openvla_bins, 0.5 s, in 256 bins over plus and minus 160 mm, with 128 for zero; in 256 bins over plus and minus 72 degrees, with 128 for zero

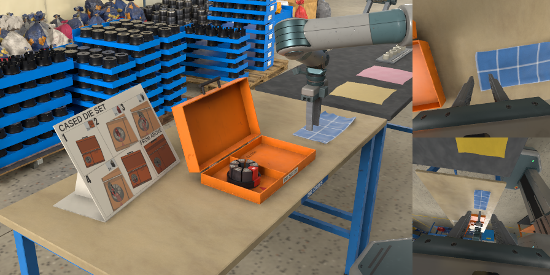R 703 -486 2169, -41 90 -18, 79 25 -56, 60. L 402 -48 1915, 3 90 44, 59 -37 71, 44. Base. Camera 1589, 0 -92 -40

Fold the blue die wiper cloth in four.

128 128 128 128 128 128 120 127 154 140 128 127 127 87 128 128 128
